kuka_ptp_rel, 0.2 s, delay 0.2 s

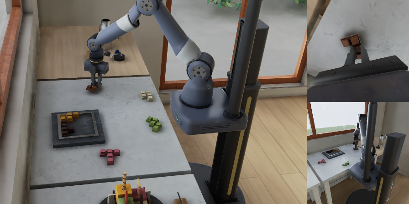R joints 29 49 79 0 52 -88, 501 -246 859, 0 0 -100, -86 51 0, 18. Torso joints 493. Base. Camera 699 1519 1836, -23 -82 -52, -97 23 6

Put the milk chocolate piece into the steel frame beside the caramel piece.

PTP_REL {A1 -4.80, A2 -2.27, A3 1.65, A4 0.02, A5 0.62, A6 0.37}
GRIP(13.7)
